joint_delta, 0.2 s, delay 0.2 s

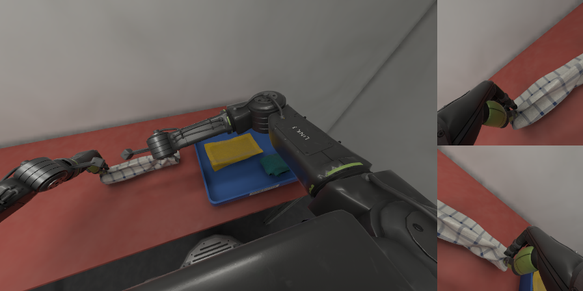R joints 82 6 -103 93 39 -79 97, 502 70 101, 8 1 -100, 100 1 8, 0, tips 13 37 124, 19 50 125, 5 52 127, -12 47 121, -28 49 109. L joints 48 68 -61 113 39 -57 54, 497 315 100, 8 1 -100, -100 -1 -8, 0, tips 16 -39 125, 22 -52 126, 3 -48 125, -12 -47 122, -27 -49 109. Torso joints 464. Base. Camera 96 -20 607, 59 -19 -78, -30 -96 0

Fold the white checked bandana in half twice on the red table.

R452498483542481472541500t504521492i501487495m500491496l500500500 L436535483547461515549500t501478491i498513495m501506497l500500500 B500500500
